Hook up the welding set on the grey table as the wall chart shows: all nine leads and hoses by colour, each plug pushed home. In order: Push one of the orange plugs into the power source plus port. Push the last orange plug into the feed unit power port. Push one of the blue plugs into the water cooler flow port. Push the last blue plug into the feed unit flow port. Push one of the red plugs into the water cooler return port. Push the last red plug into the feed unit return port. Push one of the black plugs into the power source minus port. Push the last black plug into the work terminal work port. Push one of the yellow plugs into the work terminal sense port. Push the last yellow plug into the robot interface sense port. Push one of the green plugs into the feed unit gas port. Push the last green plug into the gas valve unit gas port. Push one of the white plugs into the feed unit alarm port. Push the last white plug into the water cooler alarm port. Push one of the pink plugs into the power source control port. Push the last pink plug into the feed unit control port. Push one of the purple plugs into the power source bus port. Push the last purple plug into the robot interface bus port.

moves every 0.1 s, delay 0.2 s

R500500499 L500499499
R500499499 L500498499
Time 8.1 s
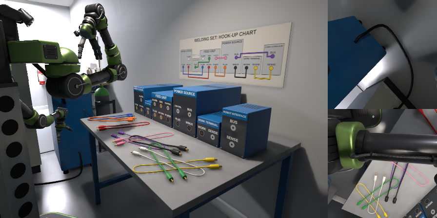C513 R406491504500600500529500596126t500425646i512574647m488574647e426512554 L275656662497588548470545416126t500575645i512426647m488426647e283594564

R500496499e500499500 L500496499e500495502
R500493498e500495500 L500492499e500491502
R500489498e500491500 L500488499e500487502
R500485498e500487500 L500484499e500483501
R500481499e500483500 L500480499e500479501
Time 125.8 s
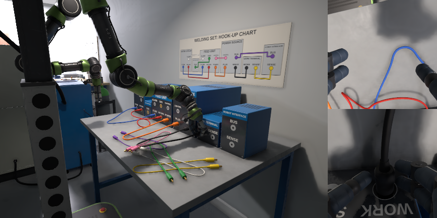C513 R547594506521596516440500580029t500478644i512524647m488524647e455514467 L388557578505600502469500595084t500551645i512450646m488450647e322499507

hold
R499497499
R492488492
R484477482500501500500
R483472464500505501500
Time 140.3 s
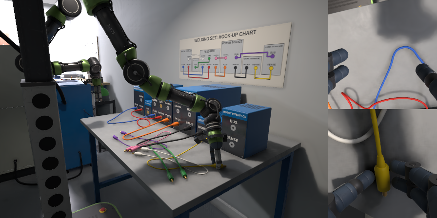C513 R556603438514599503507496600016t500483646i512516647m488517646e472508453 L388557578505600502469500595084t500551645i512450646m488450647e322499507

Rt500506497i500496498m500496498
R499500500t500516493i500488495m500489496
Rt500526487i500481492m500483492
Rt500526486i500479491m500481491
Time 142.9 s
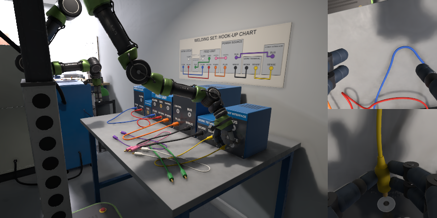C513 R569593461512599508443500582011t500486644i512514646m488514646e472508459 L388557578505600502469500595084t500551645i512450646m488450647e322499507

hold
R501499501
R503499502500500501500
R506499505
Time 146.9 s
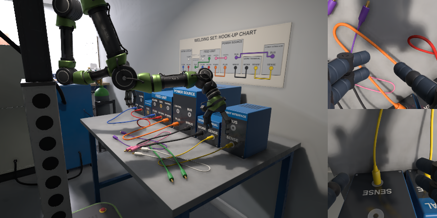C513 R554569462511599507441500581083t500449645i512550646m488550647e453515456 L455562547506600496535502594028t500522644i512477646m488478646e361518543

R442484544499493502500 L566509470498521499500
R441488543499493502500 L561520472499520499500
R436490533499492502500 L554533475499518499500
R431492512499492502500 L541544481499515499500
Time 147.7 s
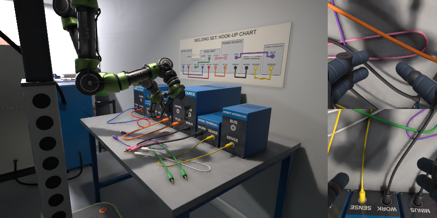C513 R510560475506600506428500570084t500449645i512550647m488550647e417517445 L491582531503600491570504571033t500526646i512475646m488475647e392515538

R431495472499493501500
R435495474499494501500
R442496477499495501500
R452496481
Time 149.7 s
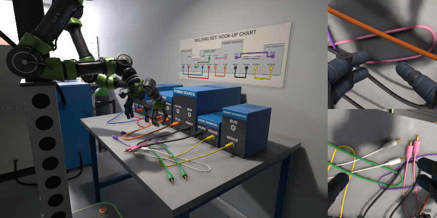C513 R471558458504600505421500562084t500449645i512550647m488550647e381499421 L493587529504599490573504568033t500526646i512475646m488475647e396514537

R502501497 B502471449
B502466439
B503462432
B503460428
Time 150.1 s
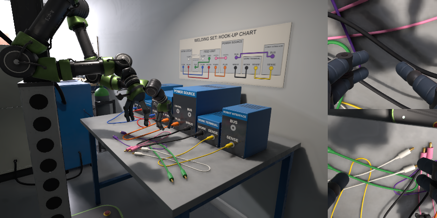C513 R473558438504600504430500572084t500449645i512550647m488550647e379499413 L505587506503599490581504558033t500526646i512475646m488475647e411514524

B502460427
B502461429
B502464434
B502468441
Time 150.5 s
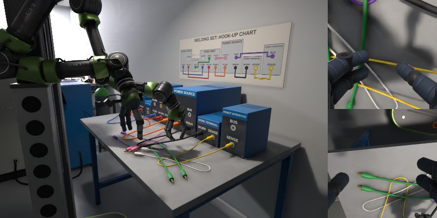C513 R471558405505600504448499585084t500449645i512550647m488550647e373499401 L517588464500599490592504539033t500526646i512475646m488475647e429514503

B502473450
B502479462
B501487476
B501494489
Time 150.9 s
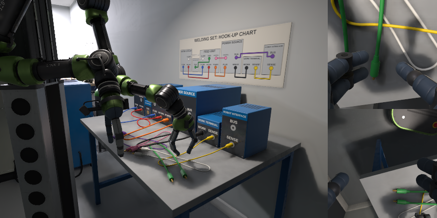C513 R464558380506600503463499593084t500449645i512550647m488550647e368499393 L519587430499599490597504522033t500526646i512475646m488475647e439514486

hold
hold
hold
hold
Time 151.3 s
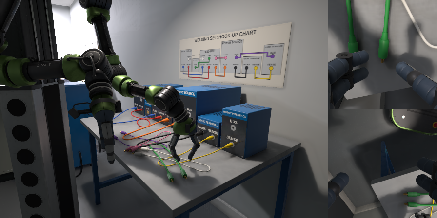C513 R462558376506600503466500594084t500449645i512550647m488550647e367499392 L519587425498599490598504519033t500526646i512475646m488475647e440514484

hold
L499512499t500499500m500501500
L499523499499499500500t500492498i500505499m500506499
L499533499t500497500i500503500m500503500
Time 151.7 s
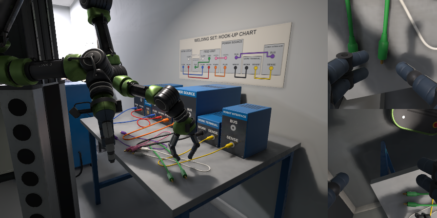C513 R463558376506600503466500594084t500449645i512550647m488550647e367499393 L519588425498599490598504520033t500526646i512475646m488476647e440514483

L499534499t500493498i500505499m500505499
L499531499499499499500t500487495i500511497m500511497
L499524500t500501501i500500501m500500501
L499514500t500506502m500497501
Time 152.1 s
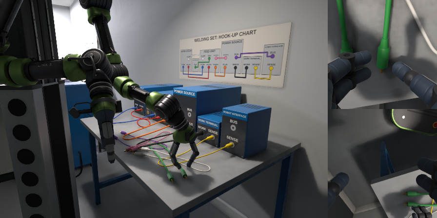C513 R463558376506600503466500594084t500449645i512550647m488550647e367499393 L519599424498599489598504520022t500519644i512480646m488480646e443513481

Li500495502
hold
hold
hold
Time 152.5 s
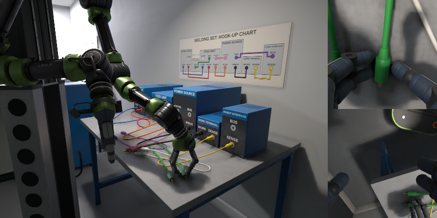C513 R462558376506600503466500594084t500449645i512550647m488550647e367499393 L519604424499599488598503521025t500521645i512480647m488480646e444512480

hold
Lt500501501
Lt500496500i500505500m500505500
hold
Lt500495500i500505500m500505500
Lt500495500i500505500m500505500
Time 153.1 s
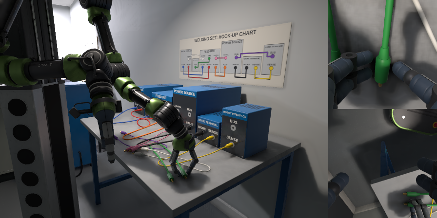C513 R462558376506600503466500594084t500449645i512550647m488550647e367499393 L519604424499599488598503521020t500519645i512482647m488483647e444512480

Lt500496500i500505500m500505500
Lt500501500i500502500m500501500
Lt500490496i500507497m500507497
Lt500480490i500515493m500515493
Lt500473485i500520490m500520490
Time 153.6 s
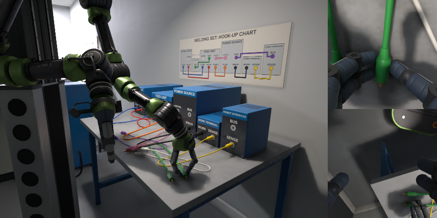C513 R462558376506600503466500594084t500449645i512550647m488550647e367499393 L519604424499599489598503521014t500517645i512486647m488486647e444512480

Lt500475487
Li500520491m500520491
hold
hold
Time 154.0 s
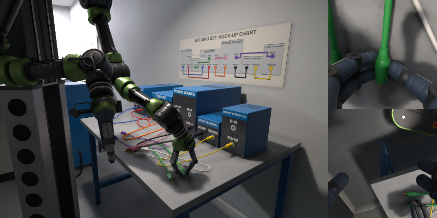C513 R462558376506600503466500594084t500449645i512550647m488550647e367499393 L519604424499599488598503521011t500514644i512486646m488486646e444512480

L502488505500495500500
L504474511500489500500
L507460520500480500500
L508453528500473499500
L511452538500469499500
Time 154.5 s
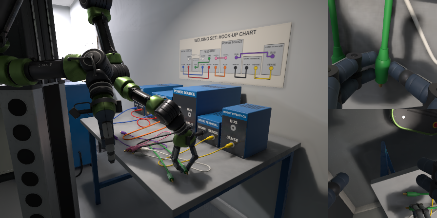C513 R463558376506600503466499594084t500449645i512550647m488550647e367499393 L520597427500599488595503532011t500514644i512486646m488486646e442513482

L512455547500468499500
L514460554500469500500
L515465559500470500500
L513468562501471500500
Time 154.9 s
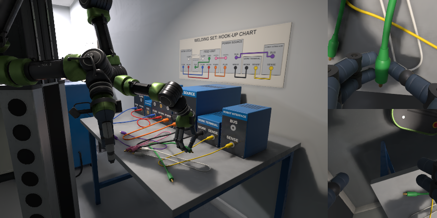C513 R462558376506600503466499594084t500449645i512550647m488550647e367499393 L524581442506599489577503564011t500514644i512486646m488486646e439515488

L510471564501472499500
L502474565501473499500
L493479567501474500500
L483484567501475500500
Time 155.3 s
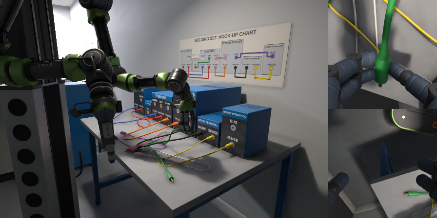C513 R463558376506600503466499594084t500449645i512550647m488550647e367499393 L528570464510599491550502586011t500514644i512486646m488486646e437516493

L475488566501475500500
L469491565501476500500
L466492564501477500500
L465493564501478500500
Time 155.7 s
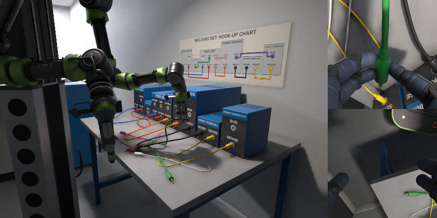C513 R463558376506600503466499594084t500449645i512550647m488550647e367499393 L521565487512599495522502597011t500514644i512486646m488486646e429518499

L465494564502479500500
L464495563502479500500t500477489i500521490m500521490
L463496563502480500500
L461498562501481500500
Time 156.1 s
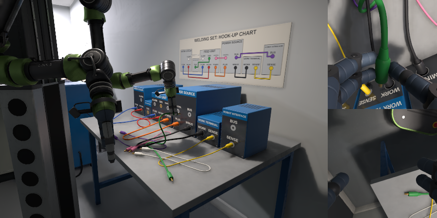C513 R462558376506600503466500594084t500449645i512550647m488550647e367499393 L509563509514599499496502600011t500514644i512486646m488486646e417518502

L460500561501482500500
L459502560501483500500
L458503559502484500500
L457503559502485500500
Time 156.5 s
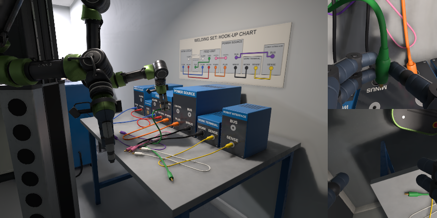C513 R462558376506600503466500594084t500449645i512550647m488550647e367499393 L495563531514599502474502596011t500515644i512486646m488487646e408517500

L458503560502485500500
L461503562501486500500
L465505564501487501500
L474507567502488501500
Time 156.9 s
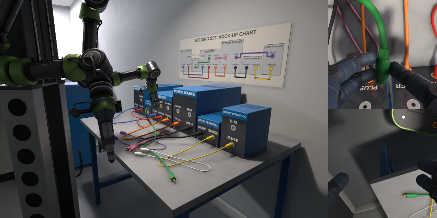C513 R462558376506600503466500594084t500449645i512550647m488550647e367499393 L481564552514599505456501590011t500515644i512486646m488487646e404517495

L484510568502489501500
L499512563502491501500
L511514555501494500500
L520513542501497500500
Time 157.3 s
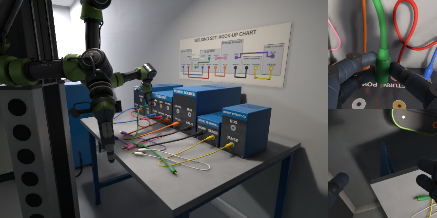C513 R462558376506600503466500594084t500449645i512550647m488550647e367499393 L474568574512599507444501583011t500515644i512486646m488487646e414518497

L521511529
L515506515
hold
L502500501
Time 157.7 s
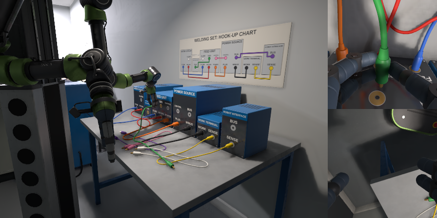C513 R463558376506600502466500594084t500449645i512550647m488550647e367499393 L480572586512599508442500581011t500515644i512486646m488487646e423518506

L500499500501500500500
hold
hold
hold
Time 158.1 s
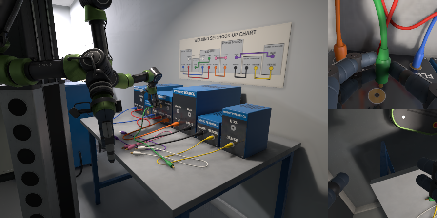C513 R462558376506600502466500594084t500449645i512550647m488550647e367499393 L480572587512599509442500581011t500515644i512486646m488487646e423518506

hold
L503499501500501500500
L507499503500502500500
L510500505500503500500
L511500505500503500500
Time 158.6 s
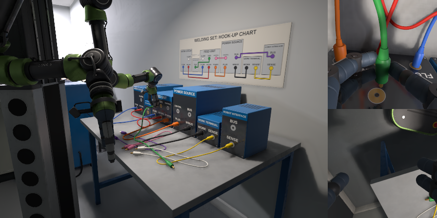C513 R462558376506600502466500594084t500449645i512550647m488550647e367499393 L481572587512599509442500582011t500515644i512486646m488487646e424518507

L511500506
L511498507500501499500
L511499507
L510498507
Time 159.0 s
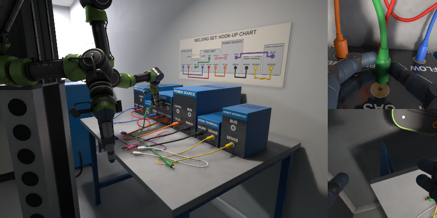C513 R462558376506600502466500594084t500449645i512550647m488550647e367499393 L485572589512599509445500583011t500515644i512486646m488487646e427518510

L511497507
L511498507
L511497507
L510497507
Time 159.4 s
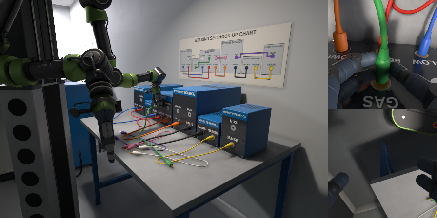C513 R462558376506600503466500594084t500449645i512550647m488550647e367499393 L488572591512599508445500583011t500515644i512486646m488487646e429517512

L509498507t500476487i500520491m500519491
hold
L507498505
L506498504
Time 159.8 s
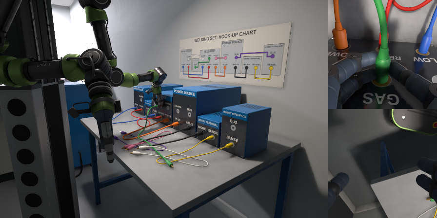C513 R462558376506600503466500594084t500449645i512550647m488550647e367499393 L489572591512599508445500583011t500514644i512486646m488486646e430517513

L503498502
L499498499
L498498498
L497498498
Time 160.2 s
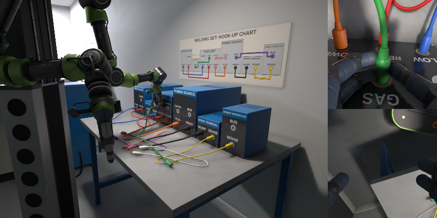C513 R462558376506600503466500594084t500449645i512550647m488550647e367499393 L488572591512599508445500583011t500514644i512486646m488486646e430517512

hold
R499500499 L498498498
hold
L498498498
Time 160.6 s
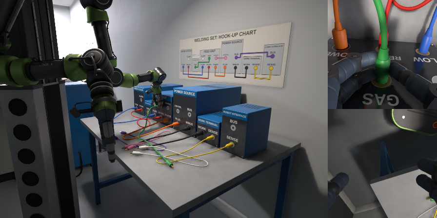C513 R463558376506600502466500594084t500449645i512550647m488550647e367499393 L488572591513599508445500583011t500514644i512486646m488486646e429517512

hold
hold
L499499499
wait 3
L499499499
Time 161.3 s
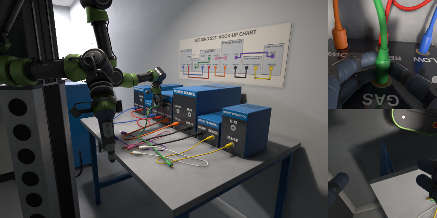C513 R463558376506600502466500594084t500449645i512550647m488550647e367499393 L488572591513599508445500583011t500514644i512486646m488486646e429517512

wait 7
Lt500480491i500517493m500516493
Lt500492497i500507498m500506498
L497498498t500501500i500499500m500499500
Lt500502500i500498500m500498500
Lt500503500i500497500m500497500
Lt500504500i500497500m500497500
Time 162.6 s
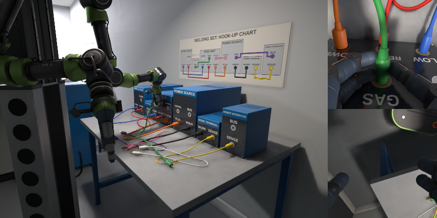C513 R463558376506600502466500594084t500449645i512550647m488550647e367499393 L488572591513599508445500583015t500516644i512484647m488485646e429517511

Lt500508500i500492499m500492500
Lt500507501i500493500
Li500495500
Lm500497500
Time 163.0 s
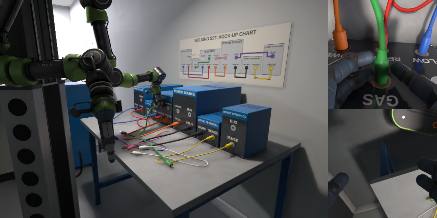C513 R462558376506600502466500594084t500449645i512550647m488550647e367499393 L488572591513599508445500583026t500522644i512479646m488479646e429517511

hold
Lt500501500
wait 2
L499498498
L492488492
L484477482
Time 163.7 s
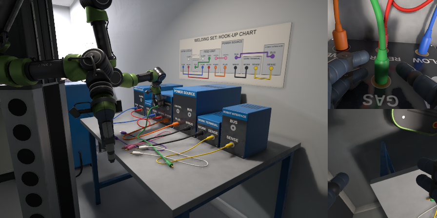C513 R462558376506600502466500594084t500449645i512550647m488550647e367499393 L488572591513599508445500583033t500526645i512475647m488475646e429517511

L482471465500504500500
L485472448500508500500
L494481435499513501500
L503490428499517501500
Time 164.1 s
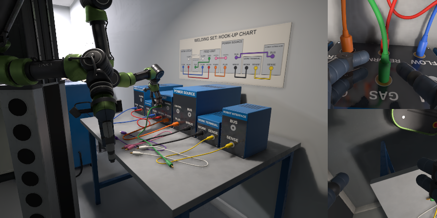C513 R463558376506600502466500594084t500449645i512550647m488550647e367499393 L483565583513599508447500585033t500526645i512475647m488475646e421518504

L509497426499520501500
L512500425498522500500
L513502425498523500500
L513502425498524501500
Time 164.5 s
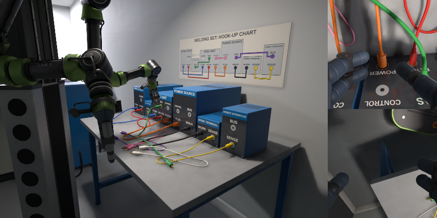C513 R462558376506600502466500594084t500449645i512550647m488550647e367499393 L485561559513599506465499594033t500526645i512475647m488475646e408517496

L512502426498525501500
L512502426498526501500
L513502426498527501500
L514502426498528501500
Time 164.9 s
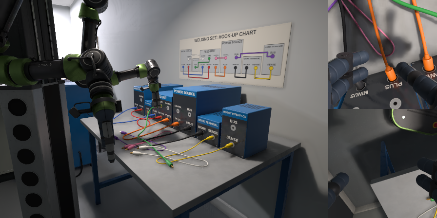C513 R462558376506600502466500594084t500449645i512550647m488550647e367499393 L489562533513599501493500600033t500526645i512475647m488475646e399516499

L514502426498528501500
L514502425498528501500
L513501425499528501500
L513501425499527501500
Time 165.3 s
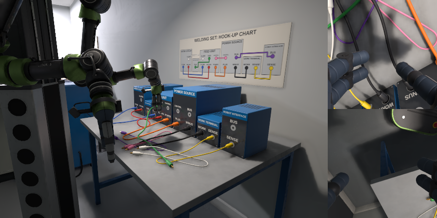C513 R462558376506600502466500594084t500449645i512550647m488550647e367499393 L494562507511599496525501597033t500526645i512475647m488475646e400516506

L513502425499527501500
L514502424499526501500
L514504424499526501500
L514509425499525501500
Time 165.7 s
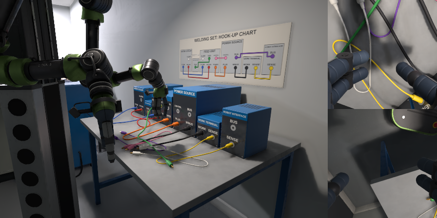C513 R462558376506600502466500594084t500449645i512550647m488550647e367499393 L498563481507599493555502584033t500526645i512475647m488475646e409517507

L512523432499523501500
L510537440499522501500
L506549455499519501500
L504553468499516501500
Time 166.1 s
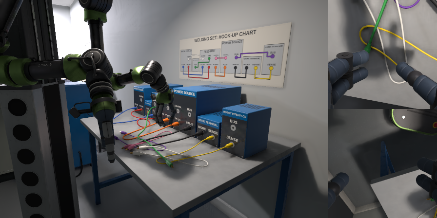C513 R462558376506600502466500594084t500449645i512550647m488550647e367499393 L503568457504600492577502564033t500526645i512475647m488475646e420518501

L502549480499512501500
L501540487499509500500
L500525493
L500512497
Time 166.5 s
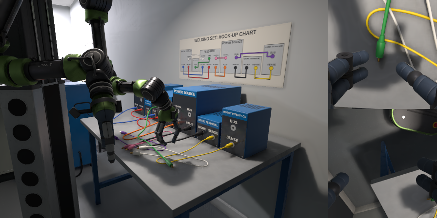C513 R462558376506600503466500594084t500449645i512550647m488550647e367499393 L505585446500600492587504549033t500526645i512475647m488475646e425518497

hold
hold
hold
hold
